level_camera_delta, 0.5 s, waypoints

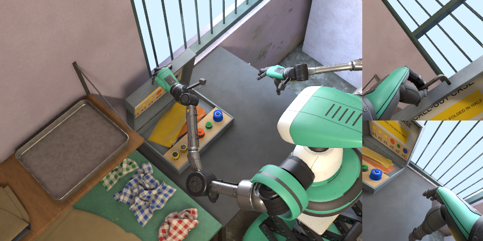R 253 1586 1218, -16 98 8, -70 -17 70, 96, tips 15 -12 123, 21 105 124, 4 107 125, -13 107 122, -28 104 102. L -231 1389 1157, -51 63 59, 41 78 -47, 0, tips 16 -42 123, 22 -51 124, 6 -46 123, -10 -43 56, -22 -42 51. Base. Camera 1751, -8 83 55, 100 10 0

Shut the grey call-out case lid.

R501499499500500500500t500500500i500500499m500500500r501499500l501500500 L510502489499500499500t502478490i498509496m499507496r500500500l501501501 B500500500
